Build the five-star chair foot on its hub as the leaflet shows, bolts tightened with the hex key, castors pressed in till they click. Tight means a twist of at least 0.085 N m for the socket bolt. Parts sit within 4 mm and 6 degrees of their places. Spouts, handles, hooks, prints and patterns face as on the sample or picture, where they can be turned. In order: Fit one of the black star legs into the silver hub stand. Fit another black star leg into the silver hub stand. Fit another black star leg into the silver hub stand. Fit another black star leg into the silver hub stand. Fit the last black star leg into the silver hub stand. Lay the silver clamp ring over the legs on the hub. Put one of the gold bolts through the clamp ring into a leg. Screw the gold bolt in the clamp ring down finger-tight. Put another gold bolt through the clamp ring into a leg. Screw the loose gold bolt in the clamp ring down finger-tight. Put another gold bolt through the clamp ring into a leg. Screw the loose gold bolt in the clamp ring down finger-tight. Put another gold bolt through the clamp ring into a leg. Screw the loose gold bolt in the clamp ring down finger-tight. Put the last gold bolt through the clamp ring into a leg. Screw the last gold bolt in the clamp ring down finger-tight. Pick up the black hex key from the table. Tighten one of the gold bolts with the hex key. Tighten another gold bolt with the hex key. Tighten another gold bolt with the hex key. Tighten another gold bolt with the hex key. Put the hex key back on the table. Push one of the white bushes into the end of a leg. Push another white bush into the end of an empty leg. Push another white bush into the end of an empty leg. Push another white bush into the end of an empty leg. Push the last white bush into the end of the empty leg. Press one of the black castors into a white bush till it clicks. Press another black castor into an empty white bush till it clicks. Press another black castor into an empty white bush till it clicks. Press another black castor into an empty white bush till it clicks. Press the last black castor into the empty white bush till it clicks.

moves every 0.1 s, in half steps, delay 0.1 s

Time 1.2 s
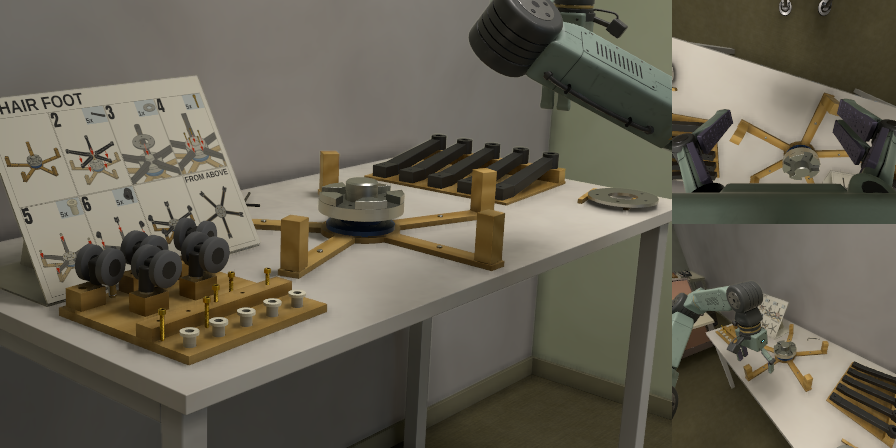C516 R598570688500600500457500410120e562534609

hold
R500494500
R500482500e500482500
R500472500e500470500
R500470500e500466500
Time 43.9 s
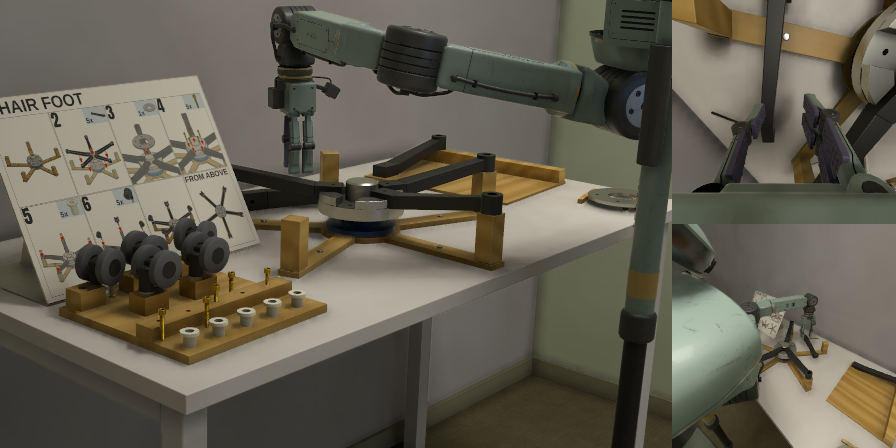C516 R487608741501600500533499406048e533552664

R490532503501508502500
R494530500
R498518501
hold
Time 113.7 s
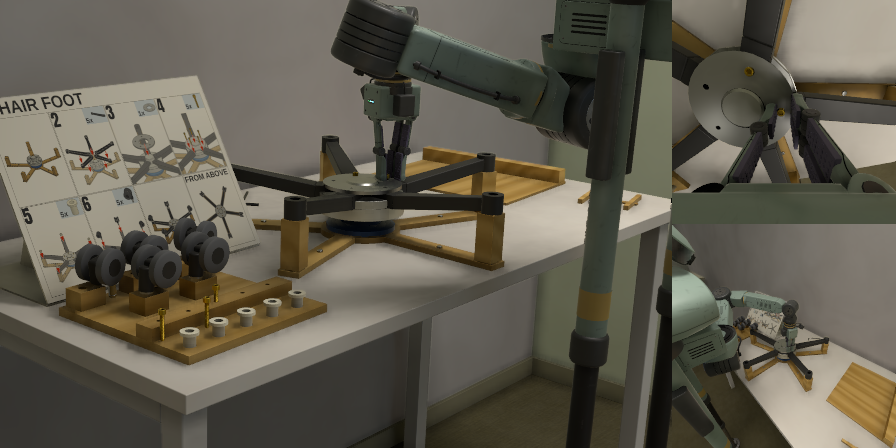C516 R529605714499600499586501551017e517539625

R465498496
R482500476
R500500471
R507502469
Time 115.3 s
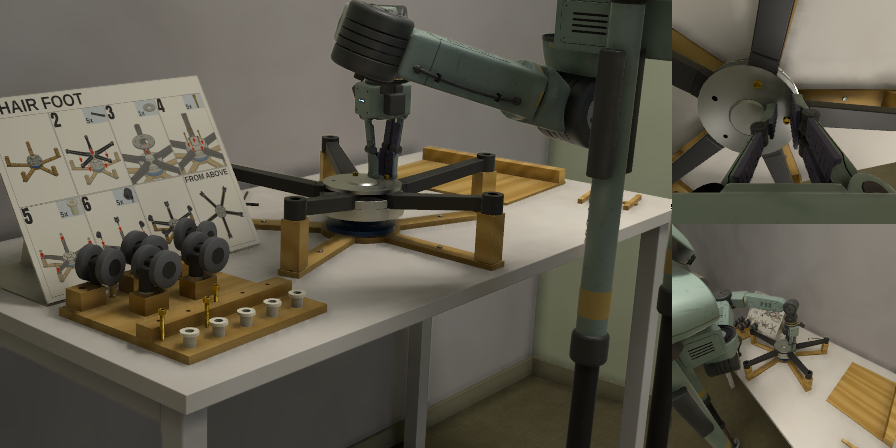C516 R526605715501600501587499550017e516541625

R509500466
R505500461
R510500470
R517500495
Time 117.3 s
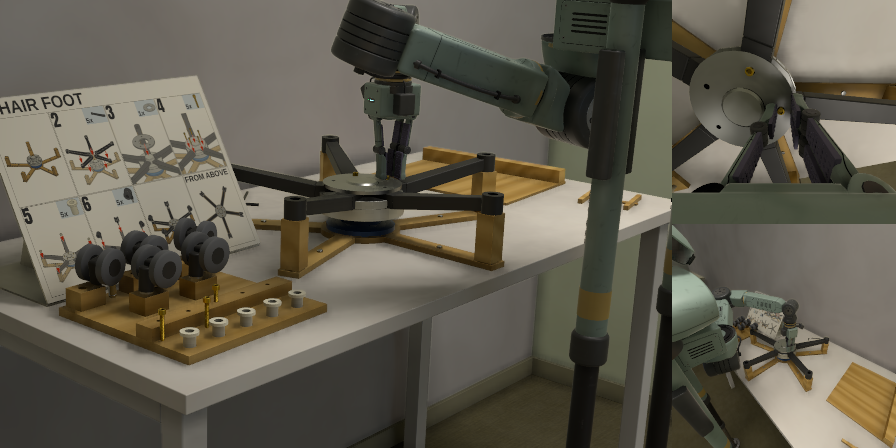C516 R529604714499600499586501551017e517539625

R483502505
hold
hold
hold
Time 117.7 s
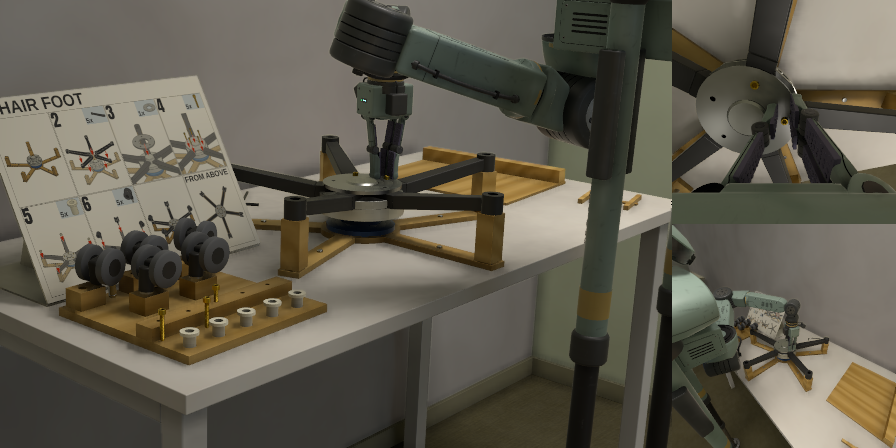C516 R527605716500600500586500550015e516540626

hold
hold
R489500497
R481500491
R487500483
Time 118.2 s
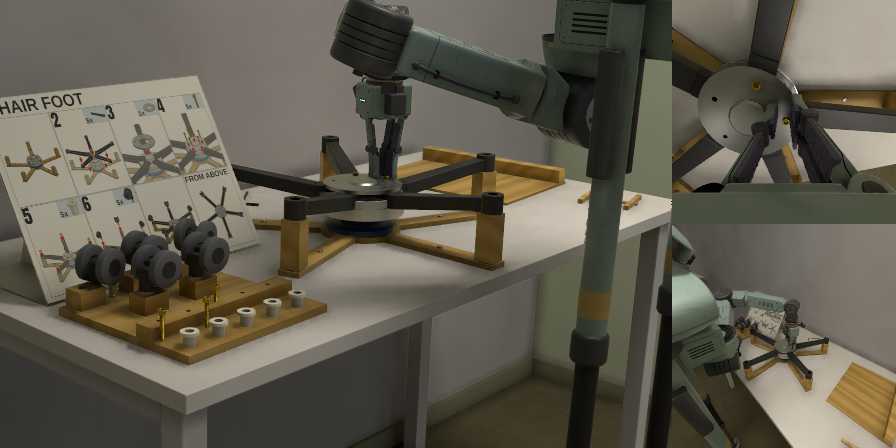C516 R526605716500600500587500550016e516540626

R496500474
R505500469
R509500468
R504500465
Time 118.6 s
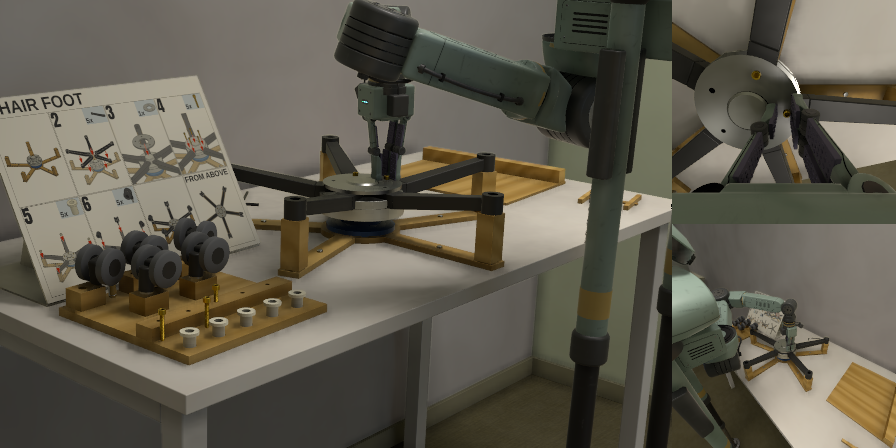C516 R527605713501600502586498550016e517540622

R506500465
R514502483
R513502521
R506502546496498501500
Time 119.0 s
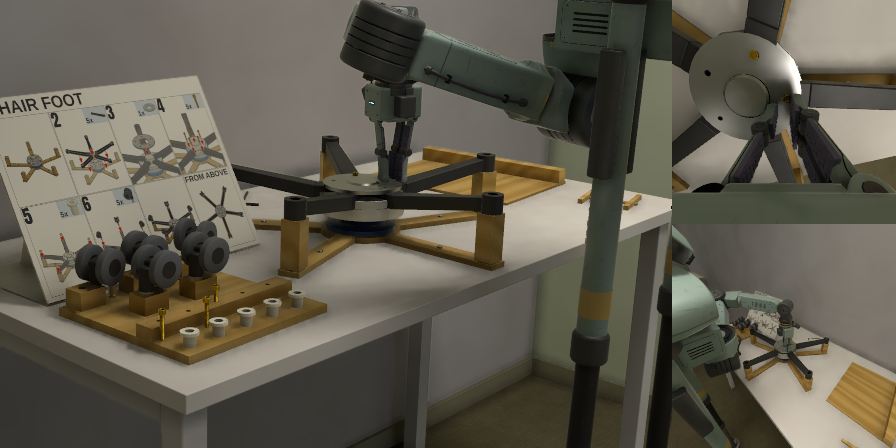C516 R530604710500600501587499550015e519540618

R497500545
R485502527
R483500511
R488500502
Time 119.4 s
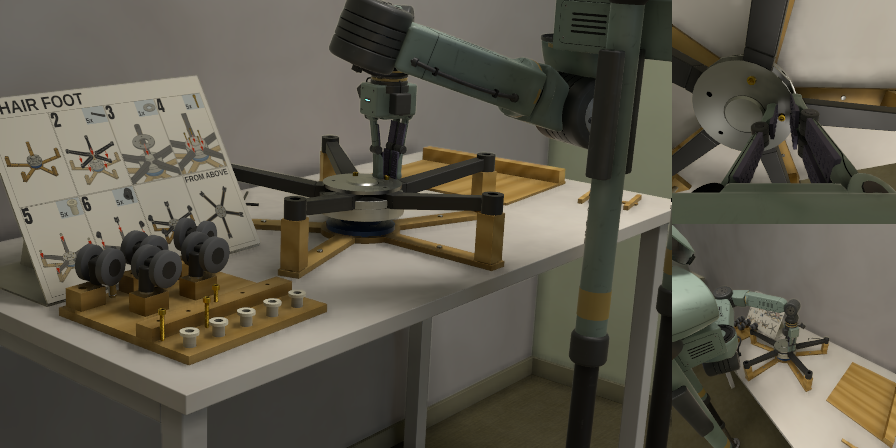C516 R528605716500600499586501551015e516538627

R493500496
hold
hold
hold
R499486498
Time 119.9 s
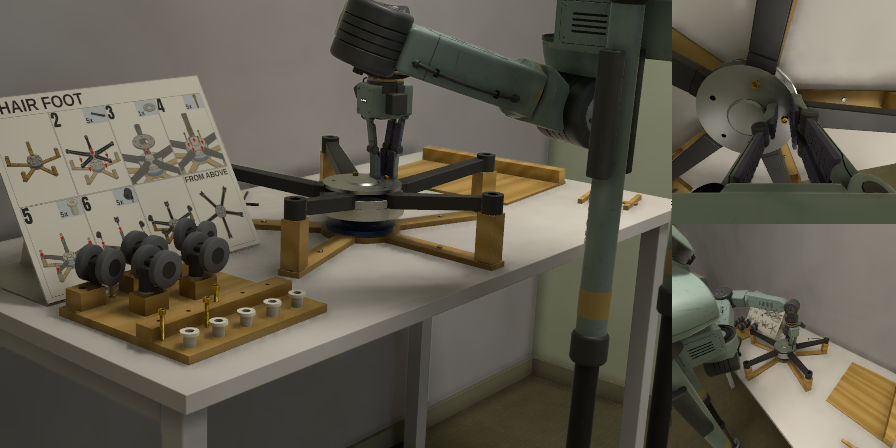C516 R527605716500600500586500551015e516539626

R498472492500500500505
R492462465500502500500
R486460431500504500500e533502428
R480464398500506500500e549516398
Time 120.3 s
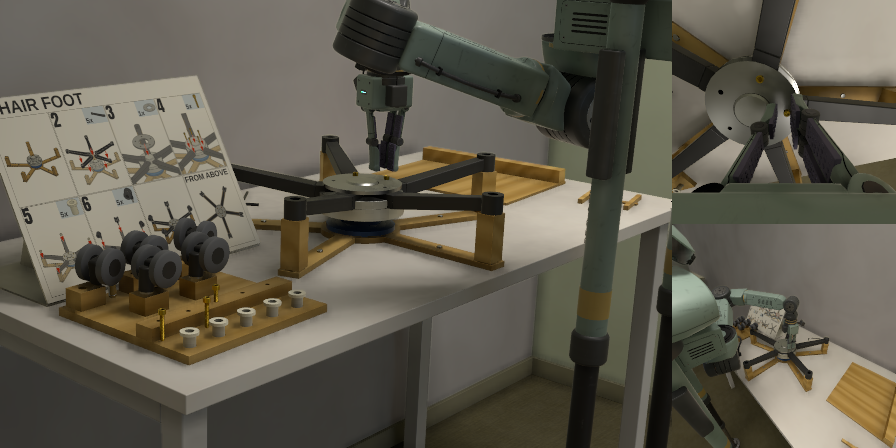C516 R526600713500600500587500550019e518537623

R474472378500508500500
R469480369500510500500
R467484368498510499500
R463488371498508499500
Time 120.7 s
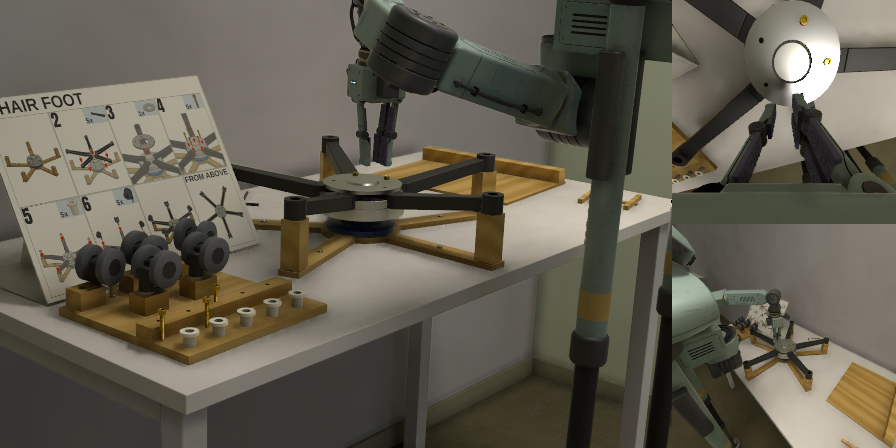C516 R520593687500600501590500545020e535544595

R457492371498508501500e596506417
R451498373498508501500e594502430
R448500374498510501500e590492446
R444506377498510499500e579492457
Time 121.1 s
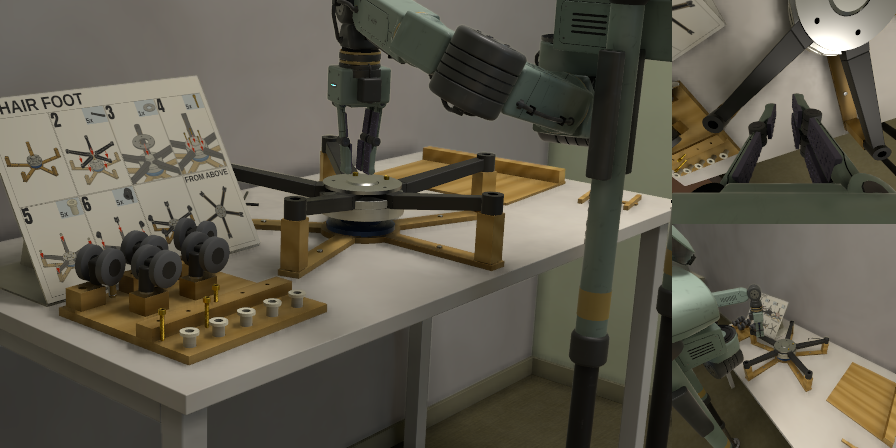C516 R512592664500600501592500540020e549546582

R440508378498508501500
R438510377498508501500
R436516377498508501500e539508482
R432520385498508501500e527490492
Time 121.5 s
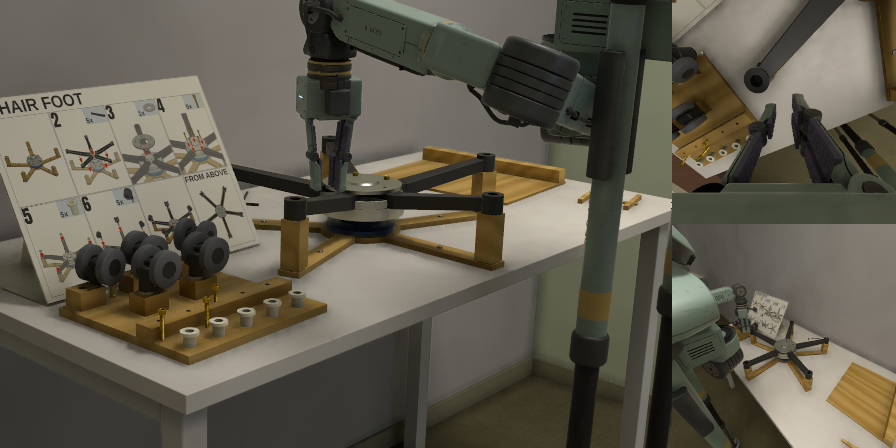C516 R501593638500600501594500534020e563548575

R428522384498508501500e510498497
R426526393499510502500
R419534391499510502500
R416538396499508502500
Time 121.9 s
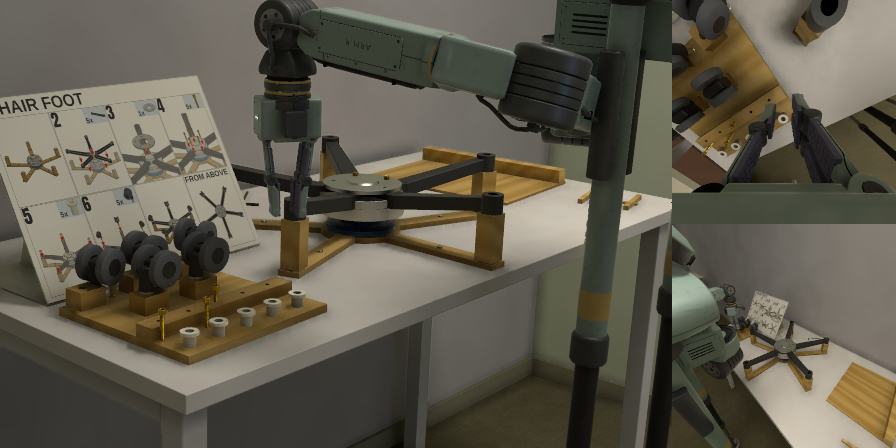C516 R485598612500600501596500527020e565550574

R418540401498508501500
R432544420498506501500
R449546440498506501500
R469542467
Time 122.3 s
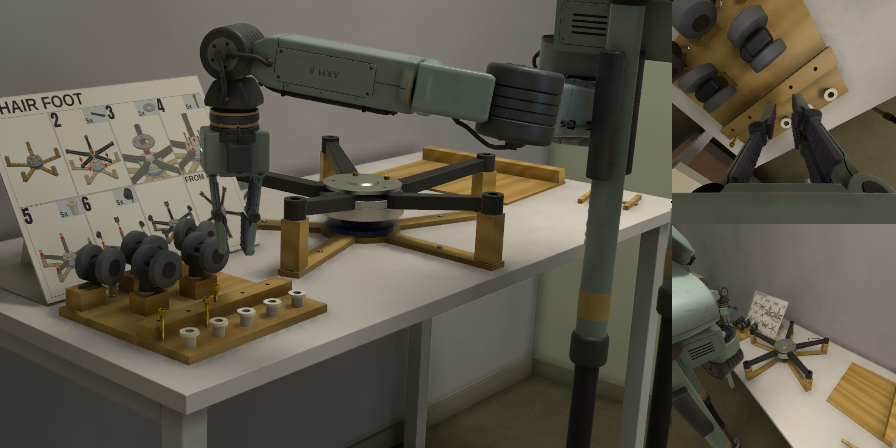C516 R471605595501600501597499523020e558554576

R486536489
R494522502
hold
hold
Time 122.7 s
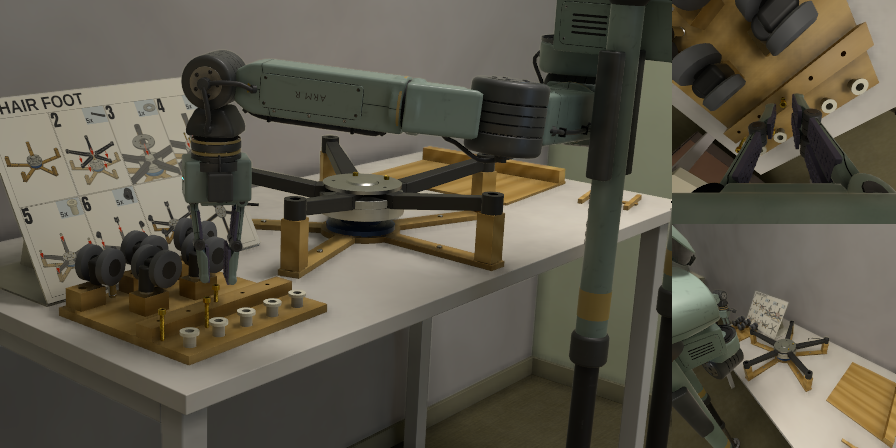C516 R467612590501600500598499521020e556558576

R500500500
hold
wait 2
R499508502
R497514503501500502500
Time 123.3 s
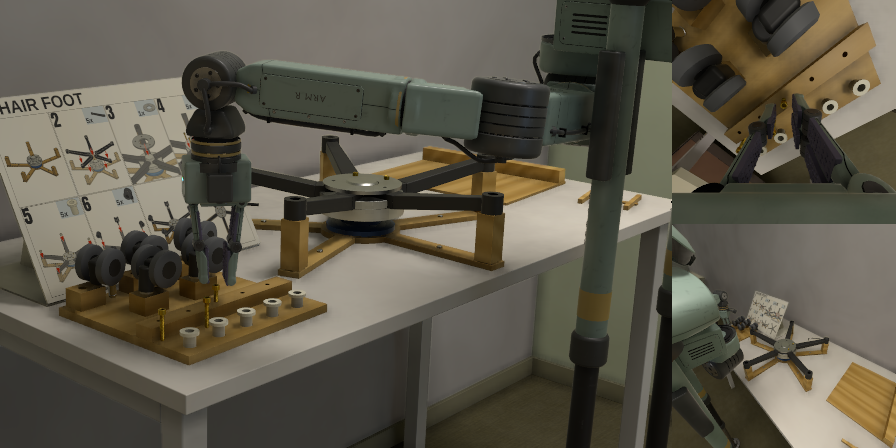C516 R467612590500600500598500521020e556558576

R497518503
R500516500
R500510500
R500504500
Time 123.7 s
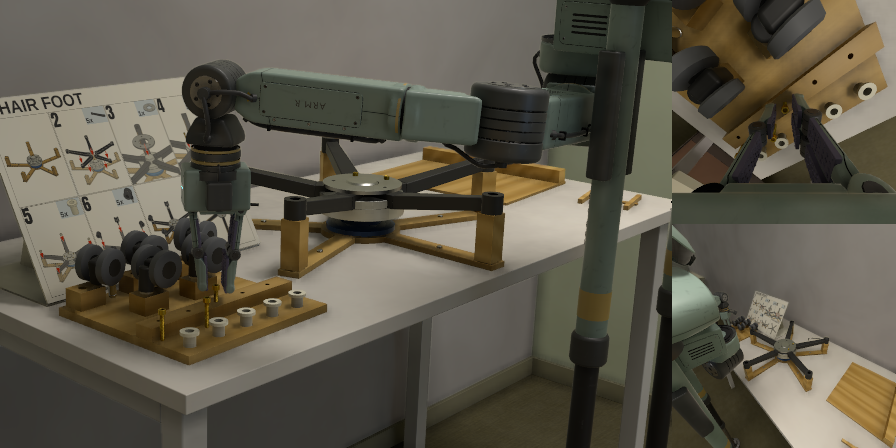C516 R467616591500600500598500521020e556559576

hold
R501500502500500500488
hold
R500500500
hold
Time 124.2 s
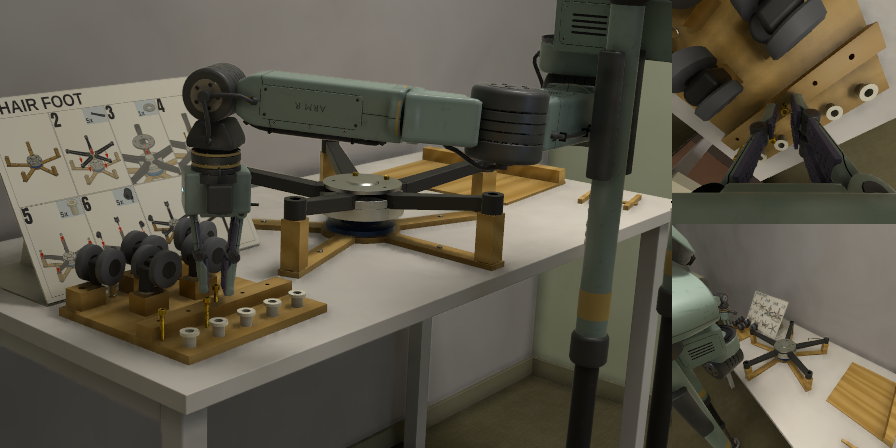C516 R467616591500600500598500521015e556560576

hold
R500500500500500500497
hold
hold
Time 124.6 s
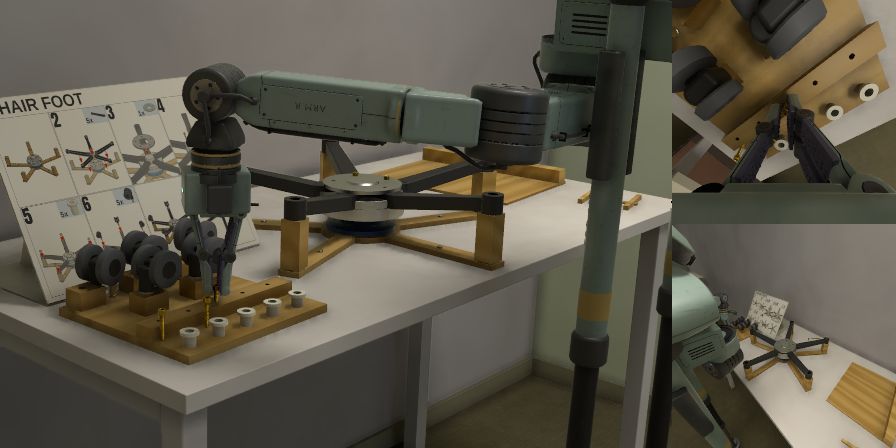C516 R467616591500600500598500521007e556560576

hold
hold
R500486500
R501470502
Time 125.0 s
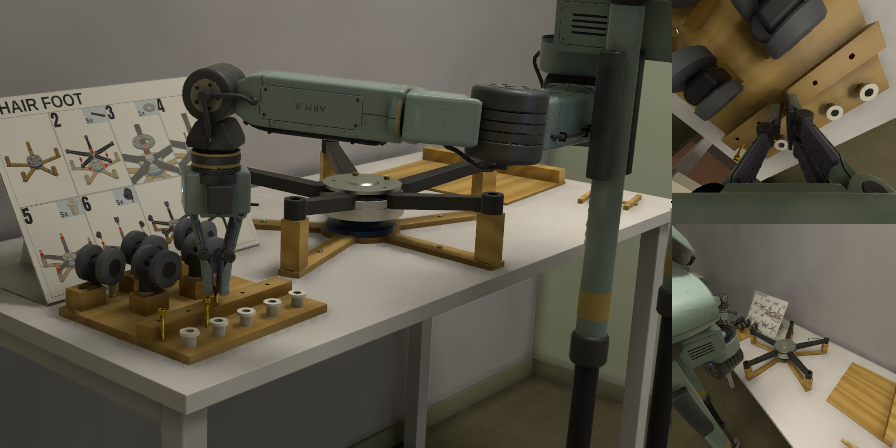C516 R467616591500600500598500521006e556559576

R502444506
R505424517
R515418550500504500500
R527424584500508500500
